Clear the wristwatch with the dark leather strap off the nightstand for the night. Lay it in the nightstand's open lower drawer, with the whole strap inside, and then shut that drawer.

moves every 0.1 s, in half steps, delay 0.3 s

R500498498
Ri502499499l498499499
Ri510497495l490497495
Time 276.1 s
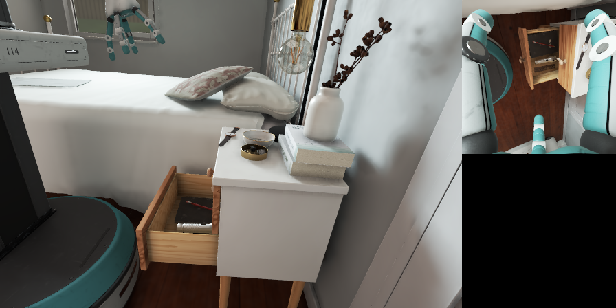C524 R427501458536593508550488414158t500410647i585472647m553573647r447573647l415472647e357383385

Ri519494489l481494489
Ri519494489l481494489
Ri516495489l484495489
Ri512496490l488496490
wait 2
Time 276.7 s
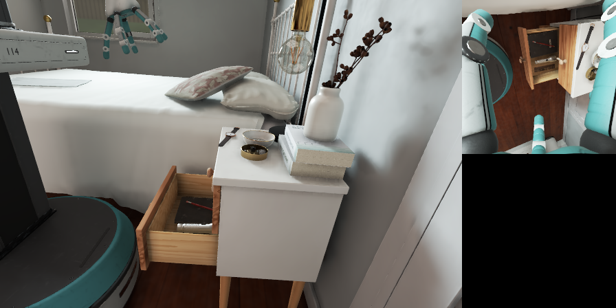C524 R427501458536593508550488414158t500410647i603466637m553573647r447573647l397466637e357383385

R504500498
R517506494498502502500t500504500m498497500r502497500
R535512488497506504500t500507500m496494500r504494500
R556520481497510506500t500510500m494492500r506492500
R574526477499510508500t500511500m494491500r506491500
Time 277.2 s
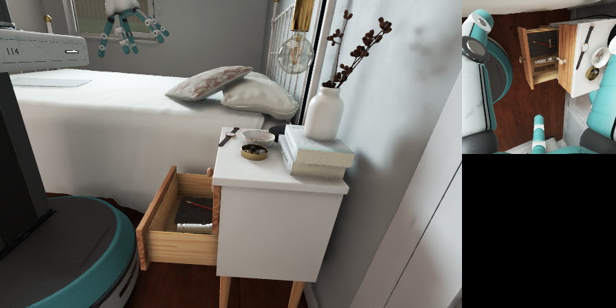C524 R427501457536593507550488414158t500410647i612463629m553573647r447573647l388463629e357383385

R581530474501508508500t500509500m494491500r506491500
R581532474503508506500t500507500m494491500r506491500
R581532474t500505500m493491500r507491500
R581534474504502500500t500505500m493491500r507491500
R580536474506498497500t500506500m493491500r507491500
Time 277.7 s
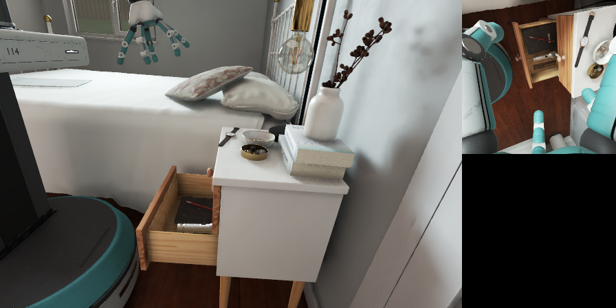C524 R446508452529596503543490410134t500425647i613463629m544560647r456560647l387463629e367382398

R580536476505496495500t500507500m493491500r507491500
R578538479505494493500t500508500m493491500r507491500
R576542479503490492500t500508500m493491500r507491500
R572544481501486492500t500509500m493490500r507490500
R571544483499486492500t500509500m493490497r507490497
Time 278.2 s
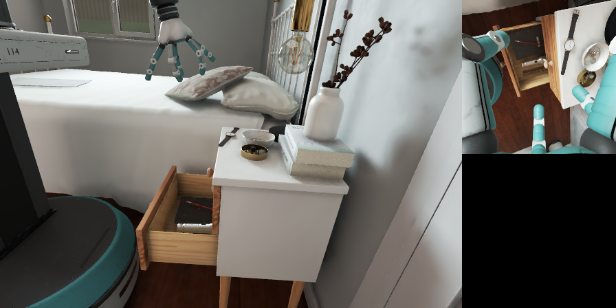C524 R468519446529595507544494410106t500434647i613463629m534547647r466547647l387463629e385386407

R565546484497484492500t500508500m493490493r507490493
R559546487495480493500t500509499m493490489r507490489
R553544492493478495500t500510499m494491488r506491488
R548544494492476499500t500511496m497496494r503496494
R542544497488474503500t500512493m498497496r502497496
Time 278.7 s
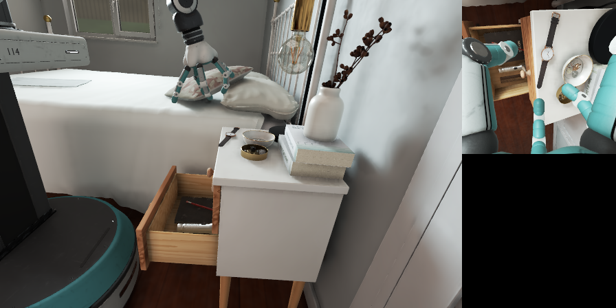C524 R488532442534594511555490417074t500447647i613463629m524533643r476533643l387463629e405394411

R536542498489474505500t500511490
R526536499489476507500t500510490
R518528500491480507500t500509496i500500501m497496497r503496497l500500501
R512518503493484507500t500498502m500500499r500500499
R508512501497488506500t500499499
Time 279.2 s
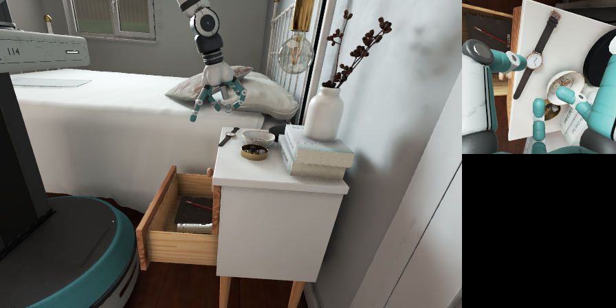C524 R501545442529595510573485434051t500464638i613463629m519526633r481526633l387463629e420405414

Rt500502497m499499499r501499499
Rt500510494i497501503m495494497r505494497l503501503
Rt500501498i500500499m500501501r500501501l500500499
R498498500
hold
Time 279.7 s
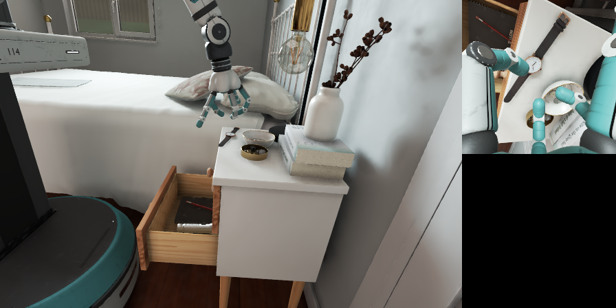C524 R503549442523597508581486443045t500469634i613463629m518524631r482524631l387463629e426411415

R498498498498500500500i502499498m502502501r498502501l498499498
R500502498498500502500i502499498l498499498
R504512500497500506500
R506520499495500513500i504499496l496499496
R508528499494500519500
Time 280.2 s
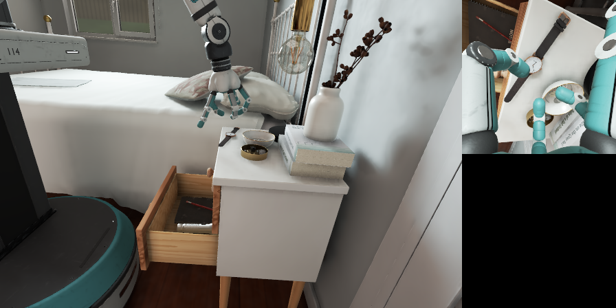C524 R503549442522597508581486444047t500468633i609464632m518525633r482525633l391464632e426411416

R510532499494500521500
R510534499494500521500
R508536499494500517500
R504538500495500511500
R500534500
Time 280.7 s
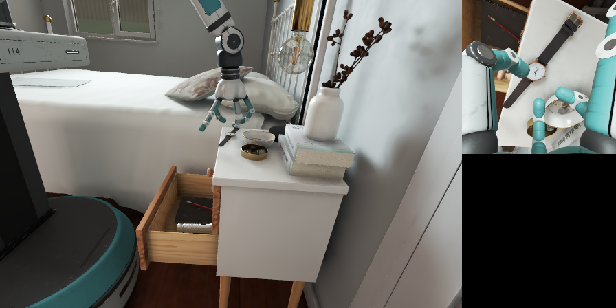C524 R506558442505600502583497444047t500468633i610464632m518525633r482525633l390464632e434422418

R500526500500500502500
R500516498
R498506498
hold
hold
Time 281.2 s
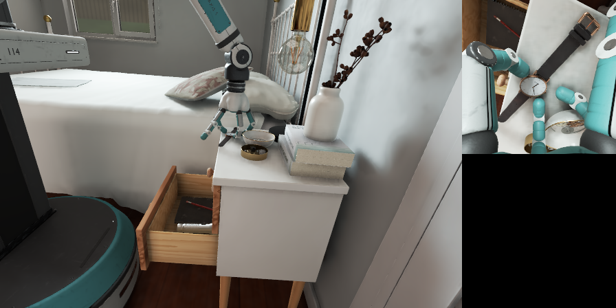C524 R506566442499600500583500444047t500468633i610464632m518525633r482525633l390464632e439430420

Rt500502500i503499497m498498500r502497500l497499497
Rt500504500m497496500r503496500
hold
Rm497496500r503496500
Rt500503500m497496500r503496500
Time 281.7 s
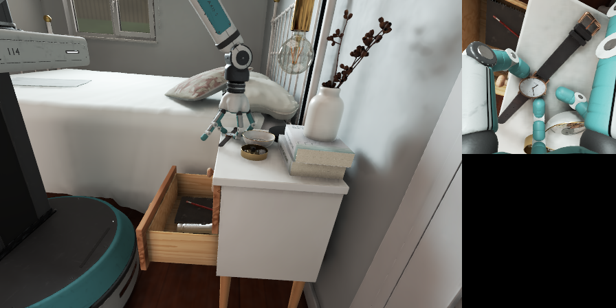C524 R506566442500600500583500444045t500469632i610464632m518525632r482524632l390464632e439430420

Rt500505500
Rt500500501m497497500r500501500
Rt500499500m497496500r499501500
hold
Rm498496500
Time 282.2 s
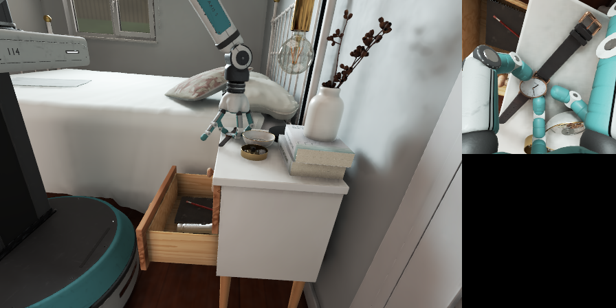C524 R506566442500600500583500444034t500474633i610464632m514519632r486520633l390464632e439430420

Rm498496500
R498500498m498497501
Rm497497501
Rt500502500i502499498m500500499r501499500l498499498
Rt500505498i499500500m499499498r502498498l501500500
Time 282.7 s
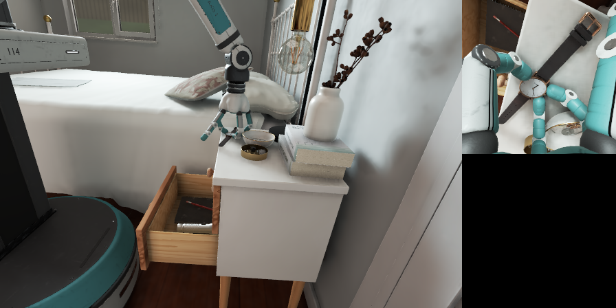C524 R506566442500600500583500444031t500473632i610464632m511514632r485521632l390464632e439430420

Ri496501503m499499498r502497498l504501503
R498496498i495502504r502497499l505502504
R498486498t500503499i496501503l504501503
R498474498500500498500i499501501l501501501
R496464498502500496500
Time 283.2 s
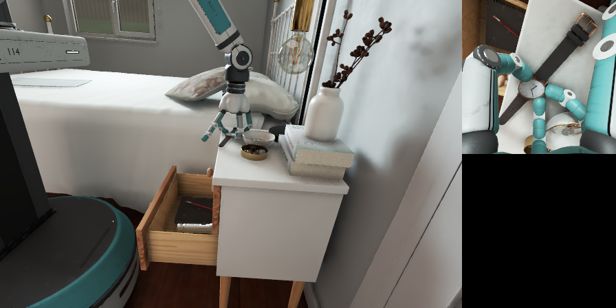C524 R506566442500600500583500444029t500474632i605465636m509513631r486521632l395465636e439431420

R494454501503500492500
R488442499504500485500
R484434498506500481500
R484434498506500481500
R488444499506500485500i501499499r502496498l499499499
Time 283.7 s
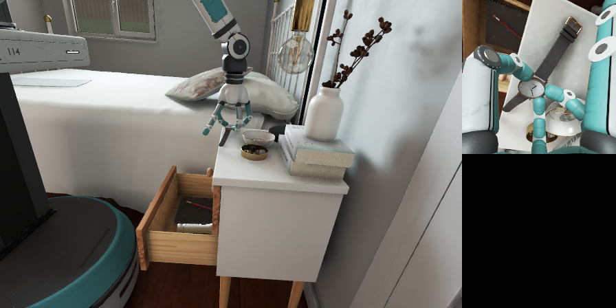C524 R505558442505600501583497444028t500475632i601467639m509513631r486521632l399467639e435424419

R490458499505500489500
R494474499503500494500
hold
R498498498
hold
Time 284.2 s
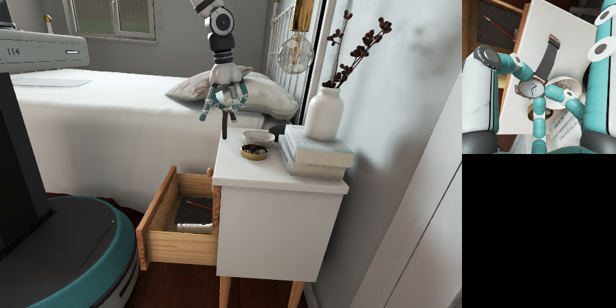C524 R502543442519598506582488444028t500475632i600467640m509513631r486521632l400467640e424409415

hold
hold
R498498498500500498500
R498496496
hold
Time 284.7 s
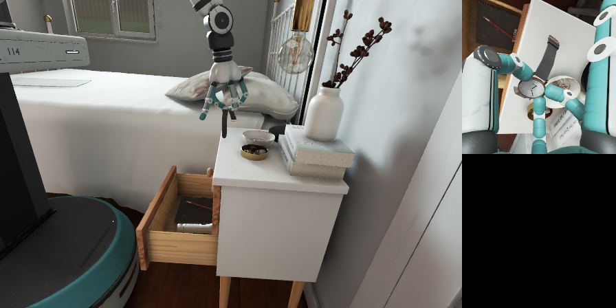C524 R502543442519598507582488444028t500475632i600467640m509513631r486521632l400467640e423408415

R498496498
hold
hold
R485494490500496496500
R469492480501492492500
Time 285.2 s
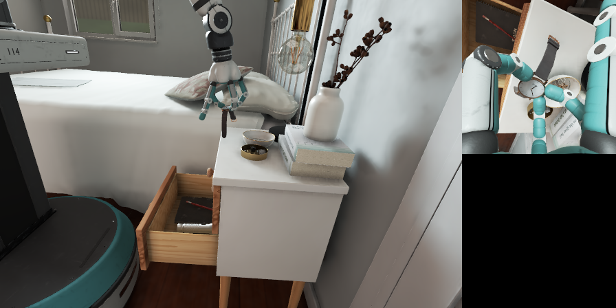C524 R502543442520598507582487444028t500475632i600467640m509513631r486521632l400467640e423408415

R454492469500490486500m499499500r501495497
R441498463500486482500
R433510460500484482500
R431524458498486484500
R435538461497488488500
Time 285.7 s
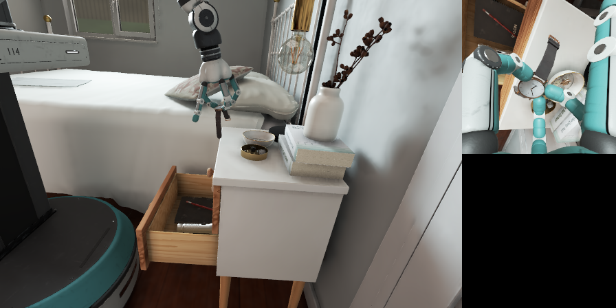C524 R495542437527596508584481449028t500474632i600467640m509513631r485521632l400467640e418403413

R439548465497490490500
R448560466495492493500
R454570467495492495500
R460580471496494497500
R467590474498496496500
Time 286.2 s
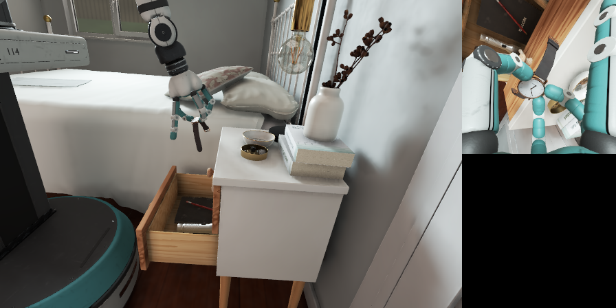C524 R478552427538592511586469460028t500474633i600467640m509513632r485520632l400467640e415400409

R477596477498496496500
R488598481498498498500
R496598486
R503596490498500500500
R505592491
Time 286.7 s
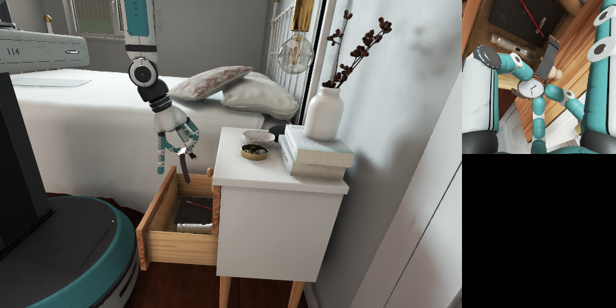C524 R470576420541591510587465466028t500474633i600467640m509513632r485520632l400467640e431416411

R508586497
R508578503500500502500
R511570507
R512560513500500504500
R510550519501500506500t500504498r503496498
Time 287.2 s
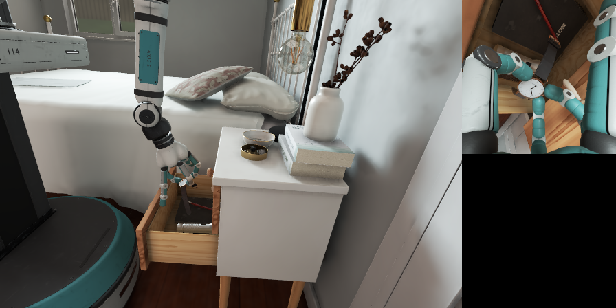C524 R471603418540591509587465466028t500474633i600467640m509513632r485520632l400467640e446442412

R507538525501500506500
R506530530501500506500
R506524532501498508500
R505524528501498510500
R504524516499500512500
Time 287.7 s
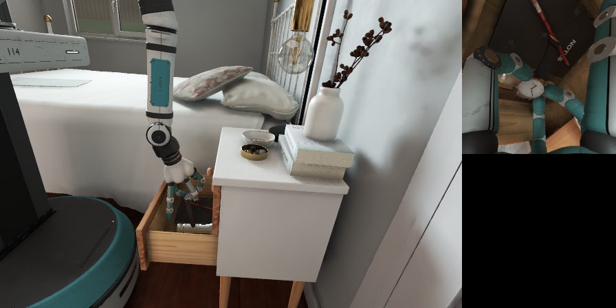C524 R474618423536593509589469466028t500474633i600467640m509513632r485520633l400467640e449457416

R500526504497500512500
R500526498495500513500
R500526496496500515500
R502526496498500514500
R500528496498500514500
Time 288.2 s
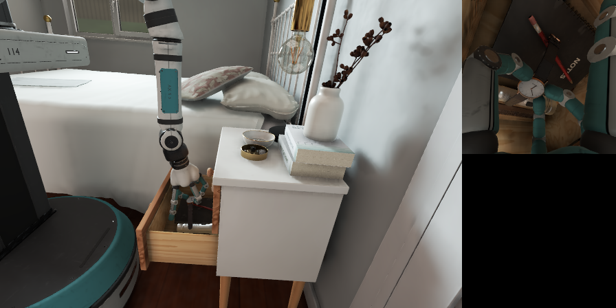C524 R475626428526596507592478467028t500474633i600467640m509513632r485521633l400467640e449463420

R500526496496500515500m500500501
R500526496495500513500
R500522496497500510500
R500518496497500508500t500503499i501500499r502497498l498500499
R502510498498500504500t500501499i501500500r501499499l499500500
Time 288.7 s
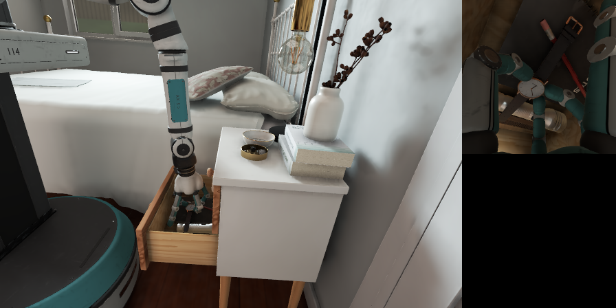C524 R475635427511599503594491467028t500475633i600467640m509513633r485521633l400467640e449472420

Rt500499500r499500500
R500498500500500500500m500501500r499501500l501500500
Rt500499500m501501500
Rt500498500m502503500r499502500l498499498
Rt500495500i507498495m506508500r497504500l491497494
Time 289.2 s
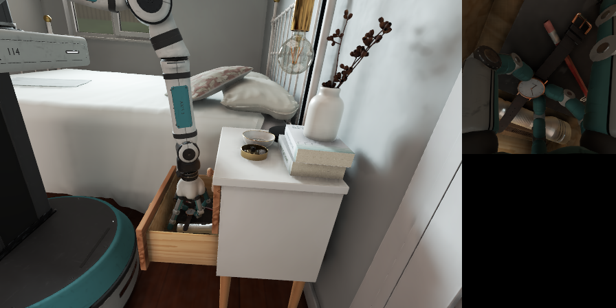C524 R475638427507600502594494468029t500474633i599468640m509513633r485521633l400468640e449475419

Rt500493502i509497493m509511500r496506502l486496489
Rt500496501i509497493r497504501l487496490
Rt500499500i506498495m505506500r499501500l492498494
Ri504499496
Rt500501499i503499497r500499499l496499496
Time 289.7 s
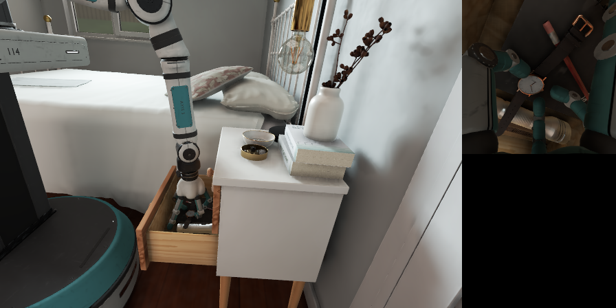C524 R475638427507600502594494468043t500468634i607465635m515521633r482525634l397466638e449475419

R498500498i503499497l496498496
hold
hold
hold
R500484498500498500500i503499497l499500499
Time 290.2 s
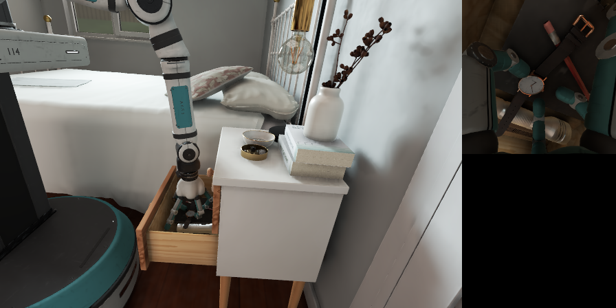C524 R474638426507600502594494468047t500469633i610464632m519525633r481525633l389464631e449475419

R499466494500496498500
R499450492502494496500
R497440488501494494500i502499498m499499500r501498500
R494430483501492492500t500504500m497496500r503496500
R489422479501490492500
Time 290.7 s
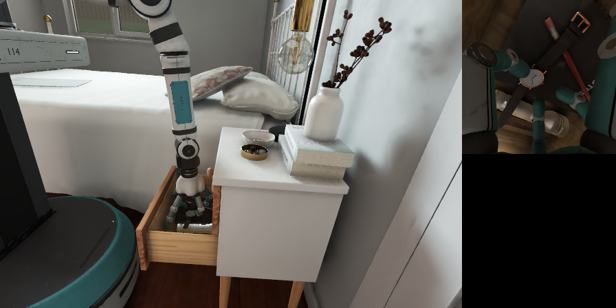C524 R474633426508600502595493470047t500469633i611464631m519525633r481525633l387463629e449472419

R487414475499488490500t500503500i501500499m497496500r503496500
R485412472499488488500t500502500m497496500r503496500
R474416467499488488500t500505500m497496500r503496500
R460424467499488488500t500506500m497496500r503496500
R444444466498490486500m497496500r503496500
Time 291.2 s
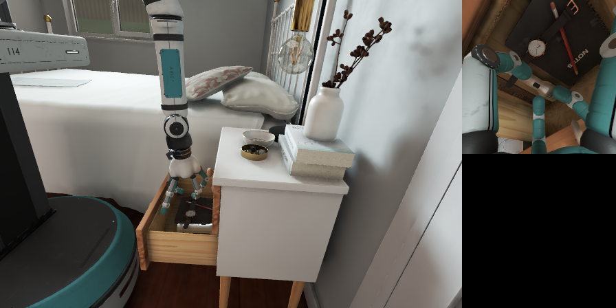C524 R472612421516599504596485478038t500472633i612463630m516521633r484521633l387463629e448452415

R430466468498490486500t500504500m497496500r503496500
R418484470497490488500t500504500m497496500r504496500
R414496470497492490500t500505500m497496500r504495500
R414508472497492490500t500505500m497496500r503495500
R419518476497494490500t500505500m497496500r503495500
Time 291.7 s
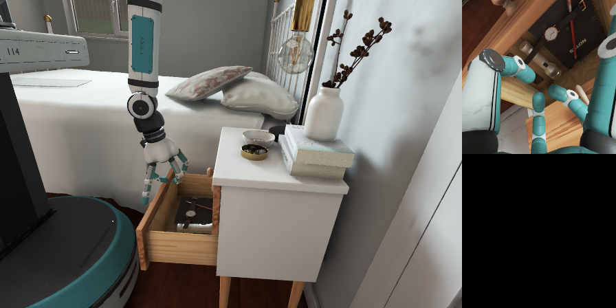C524 R458597411528596505596473489024t500479633i611464631m512516633r488516633l387463629e444435409

R429532476497496490500t500505500m497495499r503495499
R441548477497496492500t500505500m497495499r504495499
R457566479497496492500t500505500m497496500r504495500
R476580483499498492500t500505500m496496500r504495501
R490586487499500494500t500505500m496496501r504495502
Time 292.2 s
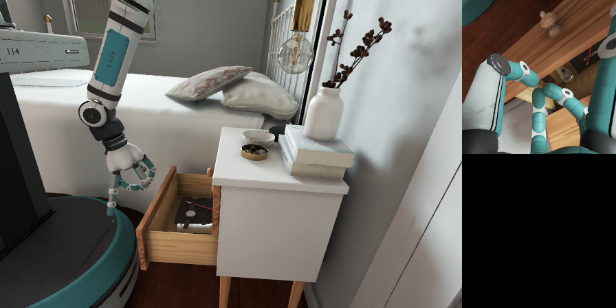C524 R437602404536593504593464496009t500487633i611464631m508510633r493509633l387463629e448445406

R499582490t500505500m495495501
R501570492498500498500t500503498m496498497r505496497l501500501
R501556492498500498500t500505496i497501503m494496494r506495495l506502505
R499542494500500498500t500503497i496501504m495497496r505496496
R500528496m496497497l506502505
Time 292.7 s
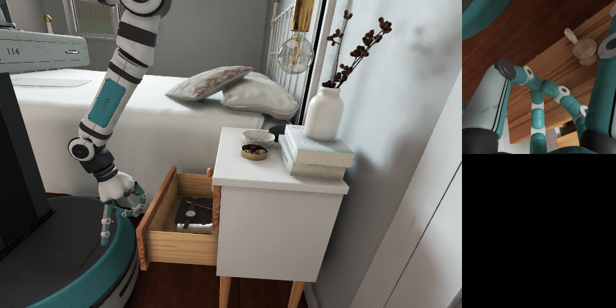C524 R433624400541591503591459498000t500493634i611464631m507505636r494504637l387463629e452474402

R500512498r504497497l506502504
Rl505502504
Ri499500501
Rl502501502
R502500500
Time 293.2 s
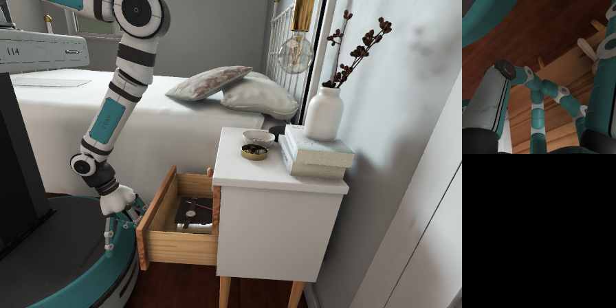C524 R434633399542591503591458498000t500493633i607465635m507505635r495504637l395466635e452484400

R512500499l501500501
R526498499m497498497r503497497
R534498498500500498500
R536498498
R536498498
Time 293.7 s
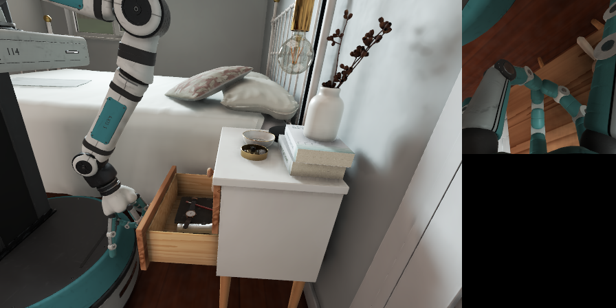C524 R435633399542591503591458498000t500493633i606465635m507505635r495504637l398467638e452484400

R546500498
R552498500
R558498499
R566498498498502502500t500503498
R574498497
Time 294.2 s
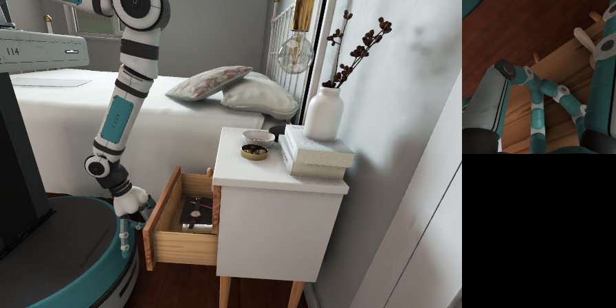C524 R445633399543590503590457498000t500492633i606465635m507503634r494503636l398467638e452481399

R580498498
R580498498
R580498498r503498497
R580498498
R578498497498500500500t500502498
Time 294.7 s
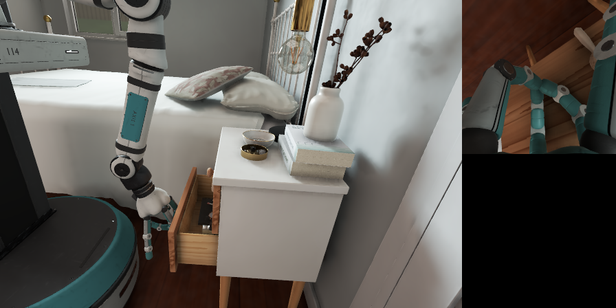C524 R462633399543590502590457498000t500492633i606465635m507503634r494503636l398467638e452476398

R572498497
R562498499
R550496500t500502498
R542496499
R540498499
